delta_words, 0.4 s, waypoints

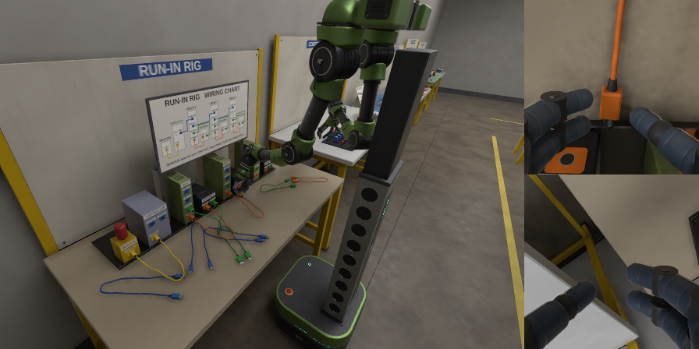R 420 599 1575, -38 91 18, -85 -26 -46, 23, tips 0 -21 146, 12 20 147, -12 19 146. L -83 802 1195, -8 99 8, -66 1 -75, 28, tips 0 23 145, 12 -22 147, -12 -23 146. Base. Camera 843, 2 50 87, 100 -5 0

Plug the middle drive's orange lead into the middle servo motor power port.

R right 0 close 1t500499500i500500500m500501500 L down 23 tipaway 0 close 13t500493499i500506499m500506499 B500500500
